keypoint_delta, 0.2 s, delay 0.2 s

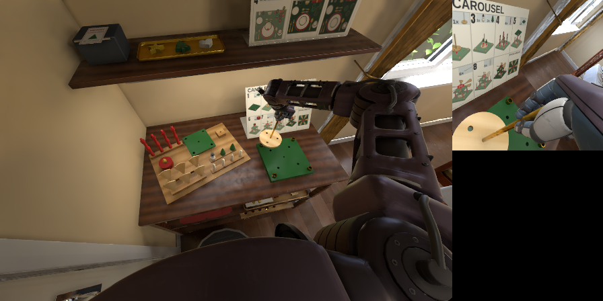R 233 495 492, -3 100 1, 88 2 48, 0, tips 13 33 105, 20 47 106, 5 43 105, -8 34 51, -18 33 47. Base. Camera 777, 0 84 54, 100 0 0

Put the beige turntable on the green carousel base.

R556520470503501504508500493t501505499i499496499m500499499r500500501l500500500 B500500500
